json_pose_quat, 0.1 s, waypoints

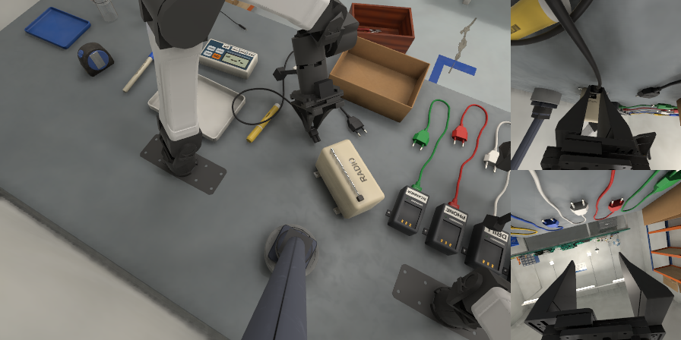R 356 -299 109, 92 12 -38, -11 99 4, 75. L 271 86 32, -40 -49 -77, 79 -62 -1, 19. Camera -102 19 590, 35 20 -91, 49 -87 0
{"right": {"position": [0.356, -0.299, 0.109], "rotation": [0.555, -0.034, 0.830, 0.049], "gripper": 0.075}, "left": {"position": [0.271, 0.086, 0.032], "rotation": [0.143, 0.846, 0.413, -0.307], "gripper": 0.019}}

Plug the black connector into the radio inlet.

{"left": {"position": [0.266, 0.071, 0.030], "rotation": [0.176, 0.833, 0.398, -0.342], "gripper": 0.009}}
